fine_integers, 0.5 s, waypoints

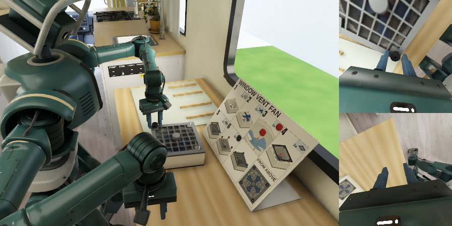R 294 -397 1028, 0 2 -100, -100 2 0, 43. L 354 59 956, -1 0 -100, -96 -27 1, 35. Base. Camera 281 -722 1543, 14 81 -56, 99 -17 0
29396,-39713,102831,-21930,22304,214,4253,35351,5870,95585,24962,-18958,-53,3520,0,0,0

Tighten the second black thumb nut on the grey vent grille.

29400,-39738,102794,-21931,22303,215,4253,35364,5821,95617,30669,-6455,9,3520,0,3,0
